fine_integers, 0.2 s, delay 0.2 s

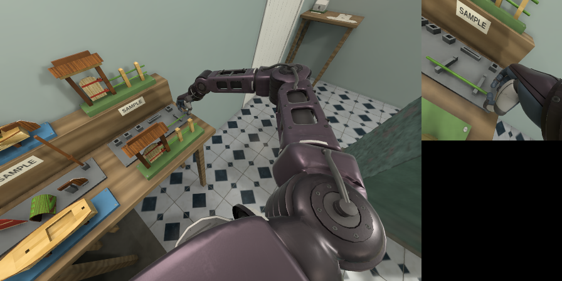R 591 -176 833, -8 22 -97, 94 33 -1, 5, tips 14 27 90, 15 53 92, 5 36 62, -8 34 55, -18 33 48. Base. Camera 115 -39 1284, 50 -30 -81, -51 -86 0
59080,-17566,83342,-17016,-23925,-1967,534,1417,2652,9003,1471,5282,9173,547,3609,6202,-838,3366,5486,-1843,3302,4848,0,0,0

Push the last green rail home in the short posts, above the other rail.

59235,-17556,82953,-17000,-23990,-2075,589,1422,2632,9055,1434,5249,9163,537,3613,6255,-837,3361,5537,-1782,3296,5021,-3,9,-2
